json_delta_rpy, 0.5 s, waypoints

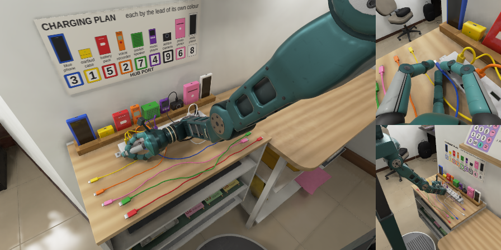R 516 196 35, 46 75 -48, 52 -66 -54, 14, tips 0 -18 153, 11 6 150, -13 8 152. Base. Camera 10 283 592, 61 -42 -67, -55 -83 1

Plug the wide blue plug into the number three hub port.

{"arm": {"position": {"x": 4.7, "y": 10.0, "z": 0.2}, "rotation": {"roll": -0.1, "pitch": -1.1, "yaw": 0.0}, "grip": 0.15, "thumb": {"thumb_x": 0.0, "thumb_y": -3.1, "thumb_z": 0.0}, "index": {"index_x": 8.3, "index_y": 4.8, "index_z": 2.0}, "middle": {"middle_x": -0.6, "middle_y": 0.4, "middle_z": -2.9}}}
